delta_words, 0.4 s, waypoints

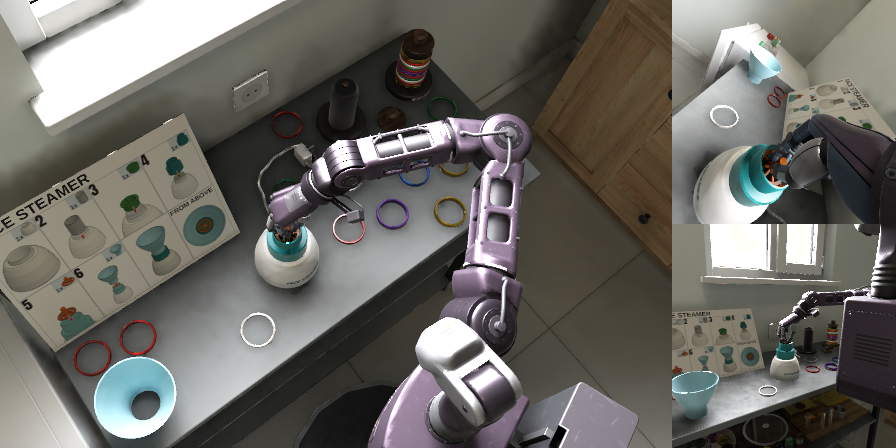R -11 1148 490, -5 100 1, -92 -5 -38, 3, tips 13 29 104, 20 42 105, 5 48 105, -9 35 47, -18 35 43. Base. Camera 1306, 6 91 40, 100 -7 0

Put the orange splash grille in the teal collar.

R right 0 open 20t500489500i501517500m500511500r500500501l501499501 B500500500
